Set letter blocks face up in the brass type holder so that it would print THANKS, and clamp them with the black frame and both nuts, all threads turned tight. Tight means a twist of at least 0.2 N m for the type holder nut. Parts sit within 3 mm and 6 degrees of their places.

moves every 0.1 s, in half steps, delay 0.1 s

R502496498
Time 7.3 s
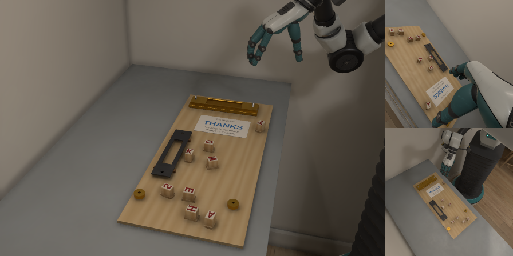C532 R552604497500600500401500484096t515488623i521606624m504606625r487607622l472604602e611615539

Rm500498500
Ri498500500m500481499r500489501l500498501
Ri496500500m500456485r500458494l502476507
Ri495500500m502445462r502437467l506446496
Rm502459456r503450448l507439468
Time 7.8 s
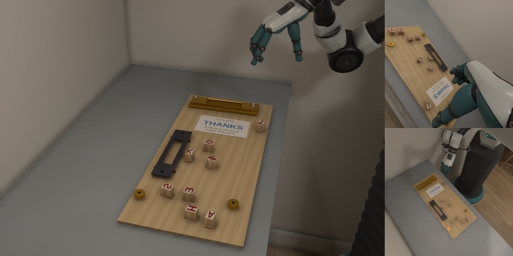C532 R552603497500600500401500484080t515488623i517606624m504561609r488562613l474576609e611615539

Ri498500500m502483469l505462455
Rl501489465
Rm500499494l500500486
Rm500500496r500500495l501500495
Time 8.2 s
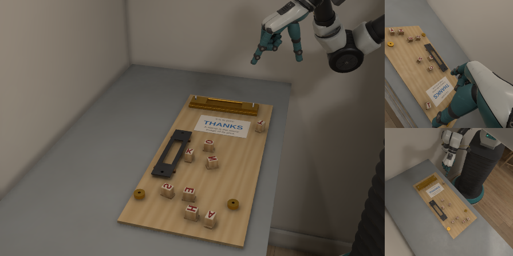C532 R552603497500600500401500484072t515488623i515605624m506544577r490540571l478538563e611615539

Rl501501496 B502503501
Rr500501497l500501497 B506512503
B511524506
B516535508
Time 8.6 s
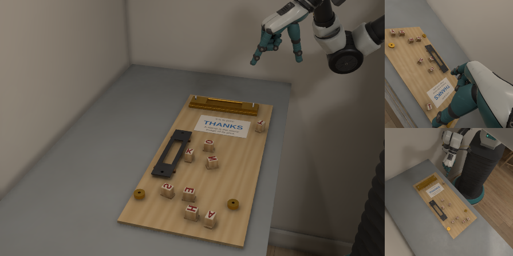C532 R552603494500600499401500483072t515488623i515605624m506544575r490540566l479539560e610615536

R499498484 B521544511
B525551512
B527557514
B527558514
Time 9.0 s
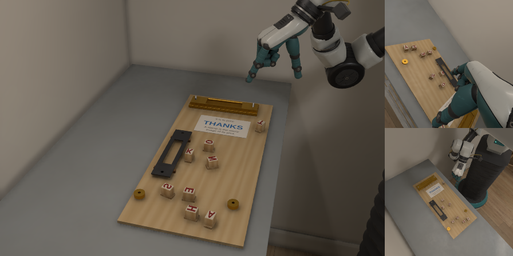C532 R544603463500600500402500479072t515488623i515605624m506544575r490541566l479539559e600615507

B527557514
B525553513
B522547511
B518537509
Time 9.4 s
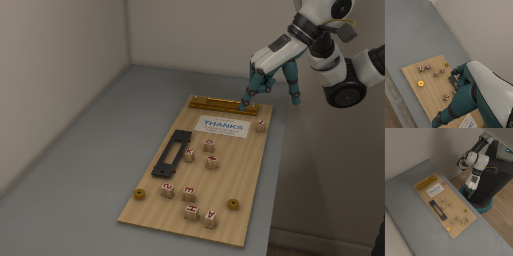C532 R537604434500600500403500476072t515488623i515605624m506544575r490541566l479539559e592615482

B513527507
B507515504
hold
hold
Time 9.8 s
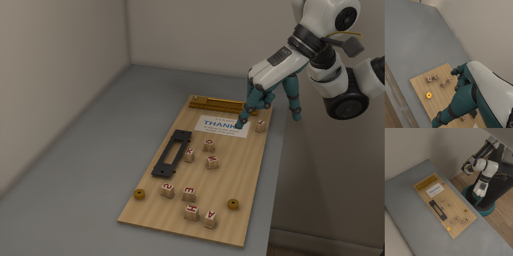C532 R536603423500600500403500475072t515488623i515605624m506544575r490541566l479539559e590615473

hold
hold
hold
hold
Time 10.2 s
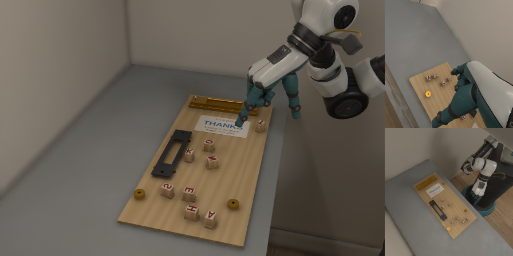C532 R536604425500600500403500474072t515488623i515605624m506544575r490541566l479539559e590615472

hold
hold
hold
hold
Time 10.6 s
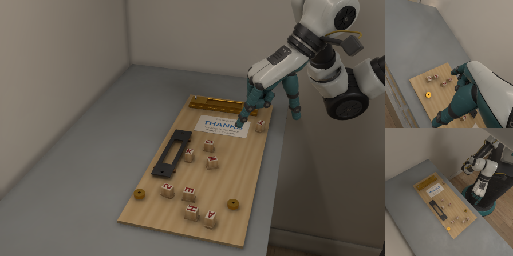C532 R536604425500600500403500475072t515488623i515605624m506544575r490541566l479539559e590615472

hold
hold
R502496494498500500500
R502498490494500500500
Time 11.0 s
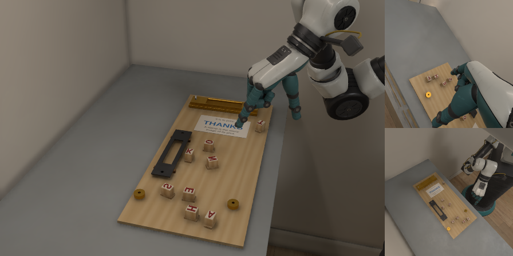C532 R536604425500600499403500475072t515488623i515605624m506544575r490541566l479539559e590615472

R500500484490502498500
R500502478486502498500
R500500470480502496500
R500500464474502494500
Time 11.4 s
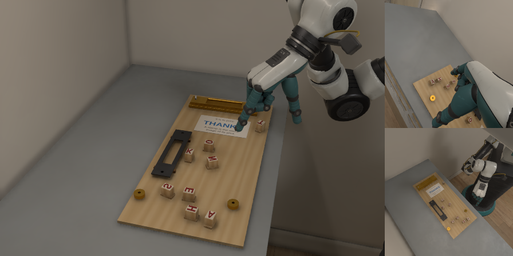C532 R535604420502599490403499476072t515488623i515605624m506544575r490541566l479539559e590616472

R500500458468504492500
R500500452464506490500
R500496448458508488500
R498492446452510486500
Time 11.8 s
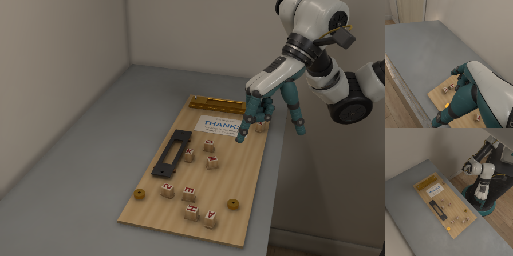C532 R535604410508594466402501479072t515488623i515606624m506544575r490541566l479539559e592618471

R498488444448512482500
R498482442442514476500
R494474442438518472500
R490466446432520466500
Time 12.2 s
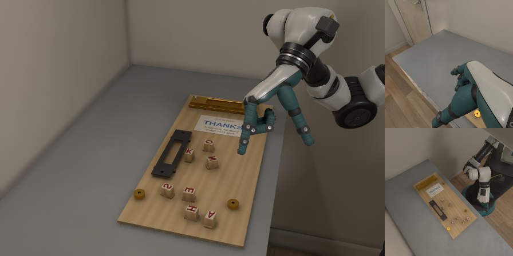C532 R534600398516571432401510487072t515488623i515606624m506544575r490541566l479539559e595620469

R484460454428522461500
R476452462422524457500
R464448474420528453500
R454448486418530449500
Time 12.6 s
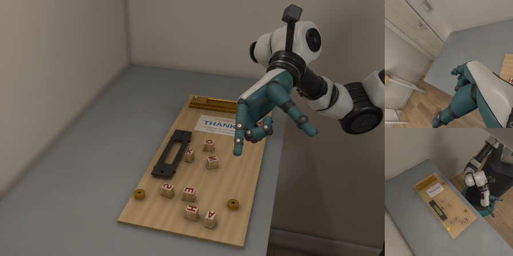C532 R529590389516523404406533492072t515488623i515606624m506544575r490541566l479539559e598623467

R444448502416530445500
R434454516414532443500
R424460531412534441500
R418472547412534441500
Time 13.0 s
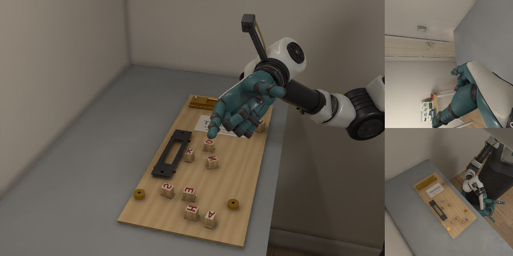C532 R514579392491463408422561483072t515488623i515606624m506544575r490541566l479539559e601625464

R414484561410534441500
R411498573408534441500
R413514583406536443500
R419530593406536445500
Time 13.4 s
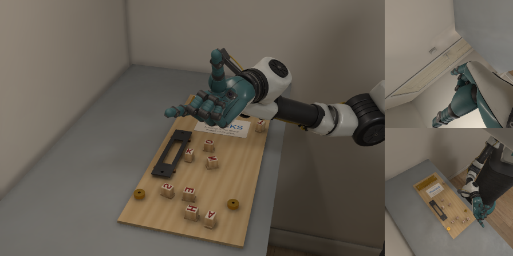C532 R495577408451428451442569456072t515488623i515606624m506544575r490541566l479539559e602627461

R427542599404536447500
R437550604400536453500
R449556604398536457500
R461562602396536461500
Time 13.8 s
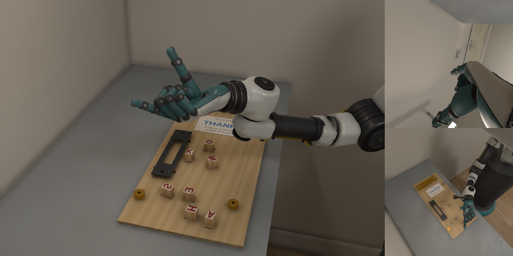C532 R480588432423438515449546428072t515488623i515606624m506544575r490541566l479539559e603627456

R473562598394538467500
R483564590392538471500
R491560580390538477500
R498558566390536481500
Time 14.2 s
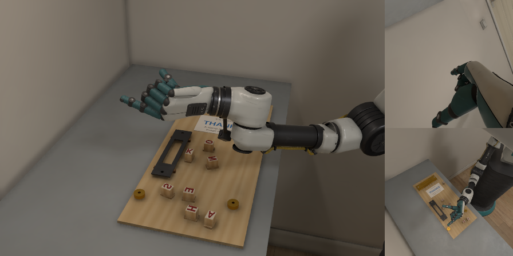C532 R476603453425486565435501424072t515488623i515606624m506544575r490541566l479539559e602627453

R504552552390538485500
R508550536392538489500
R510546520394536491500
R512540506398536491500
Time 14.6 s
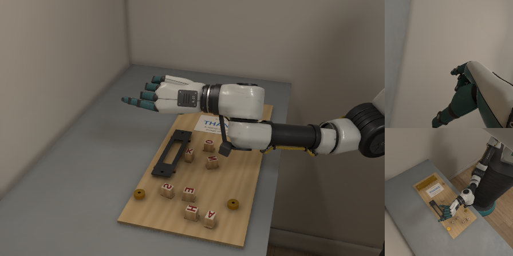C532 R477616462442539571419464453072t515488623i515606624m506544575r490541566l479539559e600626450

R512534490406534489500
R514528478414532489500
R514526470420530489500
R514520464424528489500
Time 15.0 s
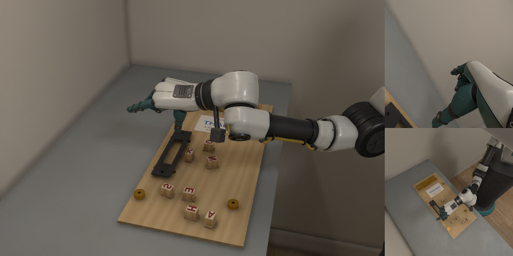C532 R480627458461584539411456506072t515488623i515606624m506544575r490541566l479539559e595622446

R514516460432526488500
R516512458440522486500
R516508458446520486500
R516504460452518486500
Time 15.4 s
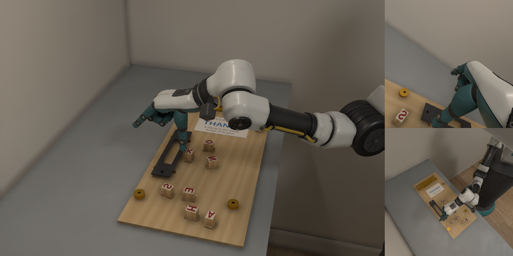C532 R483631448473596504411473537072t515488623i515606624m506544575r490541566l479539559e593620444

R514502462460516486500
R514502466466514488500
R512498470472512490500
R510496476478508490500
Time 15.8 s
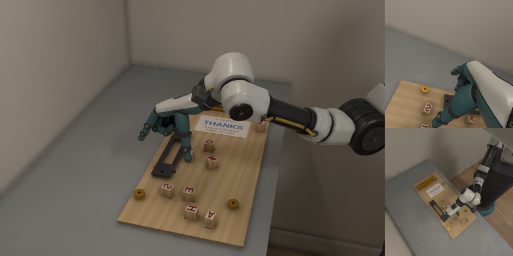C532 R486632441480596481414492551072t515488623i515606624m506544575r490541566l479539559e591619442

R508496482484506492500
R508496488490504494500
hold
R504496496498500500500
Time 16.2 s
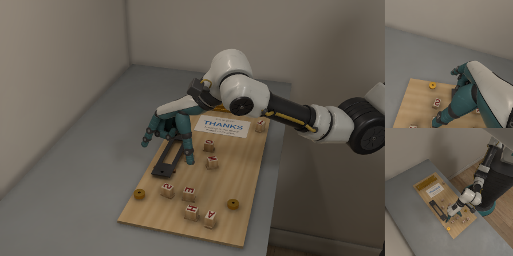C532 R487632438484595474415500553072t515488623i515606624m506544575r490541566l479539559e590618442

R502496498
hold
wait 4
R504494498
hold
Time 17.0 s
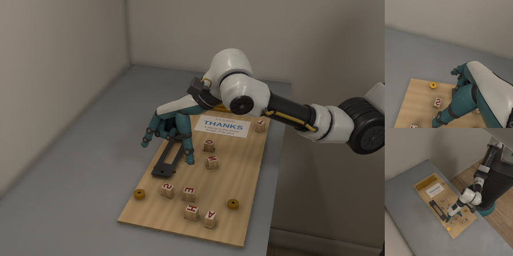C532 R487632438484595474415500553072t515488623i515606624m506544575r490541566l479539559e590618442

R504494498
hold
hold
R502500498t500501500i500499500
R502516498t500512501i500489501
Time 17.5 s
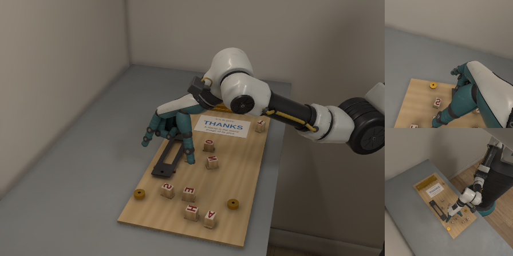C532 R487632438484595474415500553071t515488623i515605624m506544575r490541566l479539559e590618442

R502538498t500512501i500488501
R502564498500498500500t500515501i500485501
R502578496t500513500i500486500
R502572498500498500500t500513500i500487500
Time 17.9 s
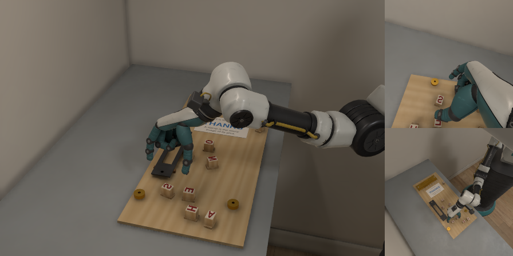C532 R487641437484595474415500553049t515503624i515590625m506544575r490541566l479539559e592619442

R502548498500498502500t500513500i500488500
R502520498t500505500i500495500r500500499
R504506498t501518497i501482497m500500497r500500497l500500498
Rt500502500i500497500m500500499r500499500l501500500
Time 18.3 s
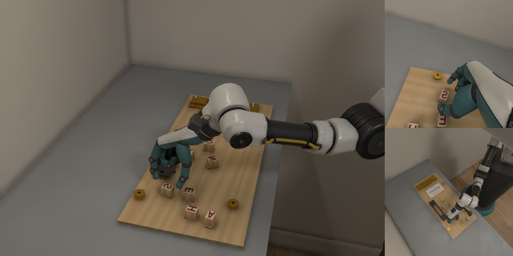C532 R487650437484595473414500552025t515518624i516573625m506544574r490541565l478539559e595622443

Rr500500501l500500501
Rt499496501m500500502
R502504498502498500500m500500501
R502520498502496500500
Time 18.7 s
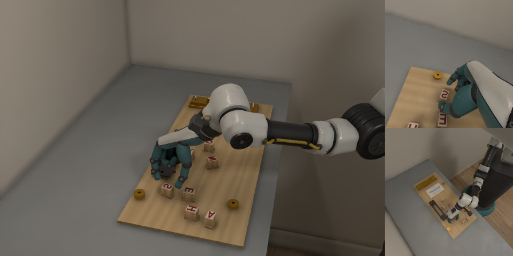C532 R487651437484595474414500551024t515519624i516574625m506544574r490540566l478539560e595622443

R502528498500496500500
R502524500
R502510500
hold
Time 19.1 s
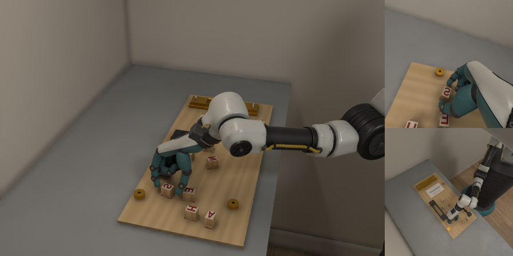C532 R487656437485595473413500550024t515519624i516574625m506544574r490540566l478539560e596622443

R504498498
hold
hold
hold
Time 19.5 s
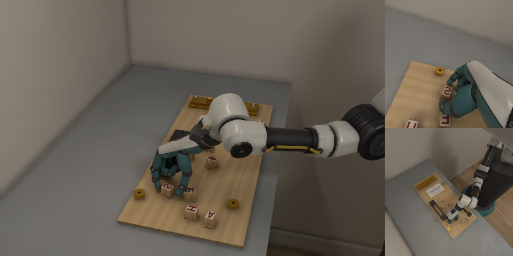C532 R487656437484595473413500550024t515520624i516574625m506544574r490540566l478539560e596623443

Rt500506500i499495500
Rt500512500i499489500
Rt500506500i500494500
Rt501505499i501495499m500500499r500500499l501500499
Rt500503500i500496500m500500501l501500500
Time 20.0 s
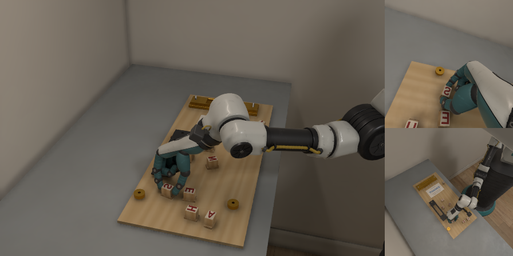C532 R487656437484595473413500550012t515528624i515566625m506544574r490540566l478539560e596623443

Rt500502499i500496499m500499500
Rt501507498i501492498m500500498r500500498l500500498
Rt501512497i502488496m500500497r500500497
Rm500500497l501500497
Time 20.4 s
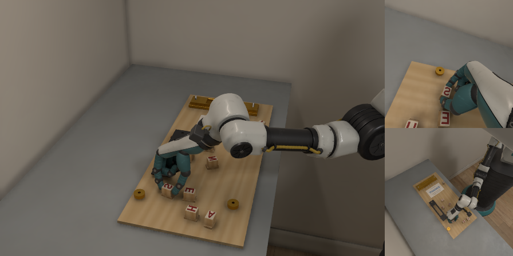C532 R487656437484595473413500550009t515529624i516564625m506544572r490540564l479539558e596623443

Rm500500497r500500497l501501497
Rm500500497r500500497
Rm500500497l500500498
R502494500t501511497m500500497r500500497l500500498
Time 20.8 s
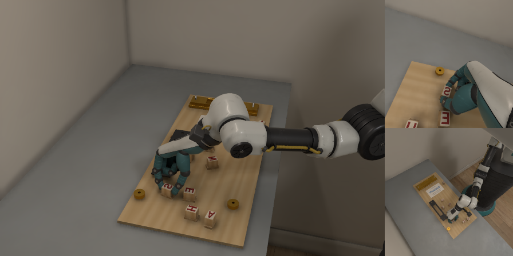C532 R487656437484595473413500550009t515529624i516564625m506544569r491540561l479540555e596623443

R504486506500496500500
R508478516500488500500m500500497r500501497l500501498
R518470540500474500500
R526466560500460500500m500500497r499501498l500501498
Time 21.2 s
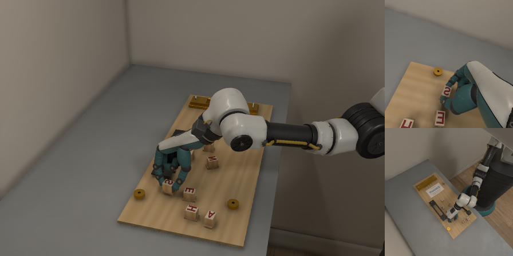C532 R488653441487595472409500543009t515529624i516564625m506544565r491541558l479540552e596623448

R533464582500446500500
R537468590500438500500
R541470596500434500500m500501499r500502499l500501499
R541476594500434500500
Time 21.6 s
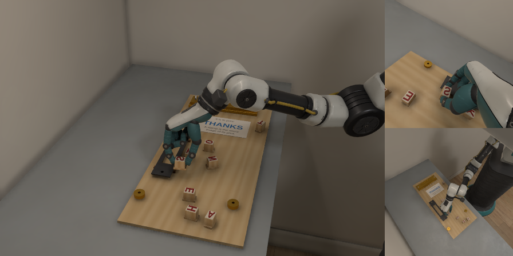C532 R496648458499595470400500504009t515529624i516564625m506544563r490542556l478541551e599622474

R541480596500432500500
R541486596498432498500
R541492596498432498500
R541500596498434500500
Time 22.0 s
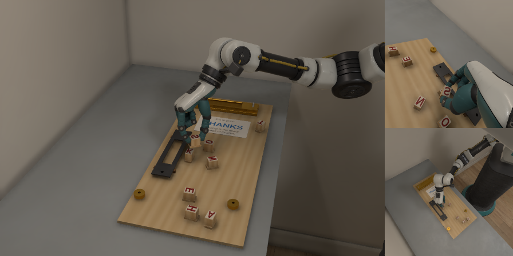C532 R503646475511595472407501464010t515529624i516564625m506545563r490543556l478542551e600612493

R539512590498438500500
R535526582498444500500
R528536558500458500500
R518540532500474500500
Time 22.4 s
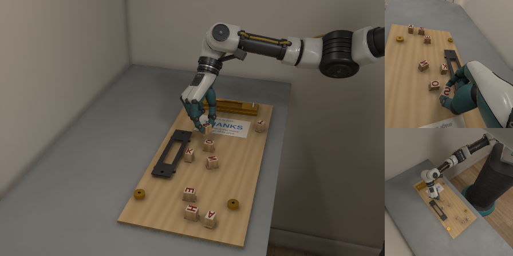C532 R511651494522595478430500428010t515529624i516564625m506545563r490543556l478542551e591600498

R510532512500488500500
R506516502
R506504498
hold
